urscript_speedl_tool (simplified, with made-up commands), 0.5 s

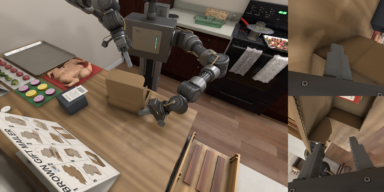R -47 401 617, 39 81 -44, -3 48 88, 46. L 23 599 466, -78 58 21, -54 -81 22, 0. Base. Camera 642, 5 71 70, 100 -6 0

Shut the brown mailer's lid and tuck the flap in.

right: speedl(in_tool([-0.052, -0.166, 0.061, 0.15, -0.18, 0.51]), a=5)
right: rq_move(149)
left: speedl(in_tool([0.001, 0.000, 0.001, 0.00, 0.00, 0.00]), a=5)
left: rq_move(255)
set_base([0.000, 0.000, 0.000])
